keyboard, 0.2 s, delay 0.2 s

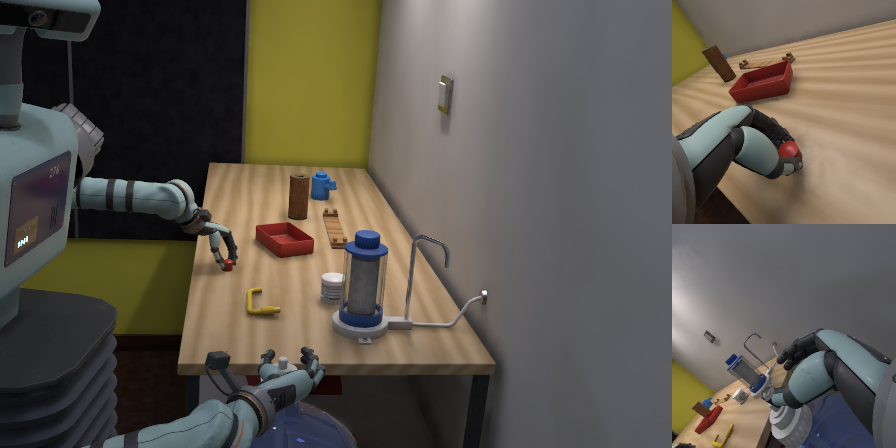R -32 500 927, -12 -2 99, 99 0 12, 36, tips 13 15 104, 18 63 106, 3 64 105. L -207 621 1580, 34 92 -19, -48 0 -88, 18, tips 13 -23 105, 18 -53 106, 4 -54 105. Base. Camera 640, 2 31 95, 100 -7 0

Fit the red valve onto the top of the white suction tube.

R> x1 L> r6 x15 index 0 1 -1
